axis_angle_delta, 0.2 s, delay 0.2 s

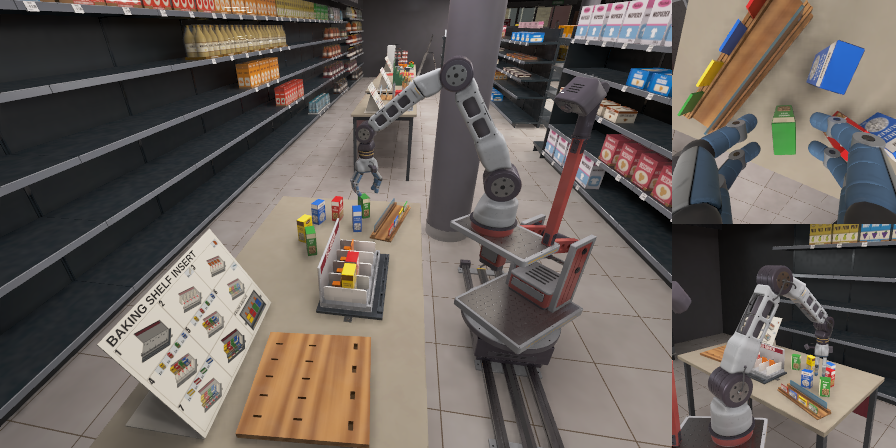R 650 -379 138, 0 1 -100, 98 -17 -1, 58, tips 19 -37 147, 18 37 146, -18 37 146, -18 -37 146. Base. Camera 1408 766 747, -41 -77 -49, -87 48 -4

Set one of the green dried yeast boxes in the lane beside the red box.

position: -0.3 -2.8 -1.1; rotation: 0.01 0.19 0.98 1.3; gripper: 5.8; thumb: 0.0 0.0 0.0; index: 0.0 0.0 0.0; middle: 0.0 0.0 0.0; ring: 0.0 0.0 0.0
base: 0.0 0.0 0.0
